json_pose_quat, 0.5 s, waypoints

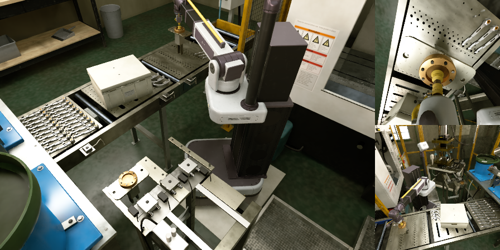R 288 -624 187, 0 0 -100, -100 6 0, 0. Camera 302 1089 928, -3 -71 -71, -100 4 0
{"arm": {"position": [0.288, -0.624, 0.187], "rotation": [0.000, -0.684, 0.729, -0.001], "gripper": 0.000}}

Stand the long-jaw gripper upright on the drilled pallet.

{"arm": {"position": [0.287, -0.623, 0.177]}}
